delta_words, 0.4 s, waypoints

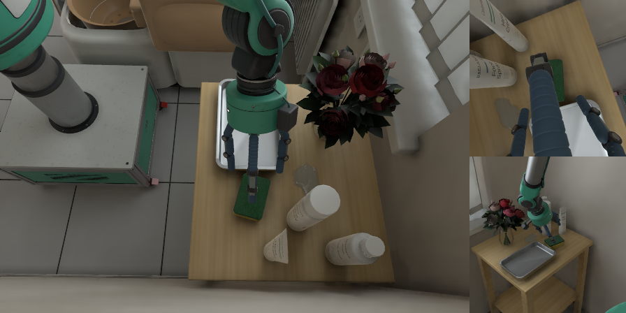R 51 561 177, 4 87 -50, -92 -16 -36, 102. Camera 655, 2 93 37, 100 -2 0

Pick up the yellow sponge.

R right 2 down 38 near 17 tipaway 0
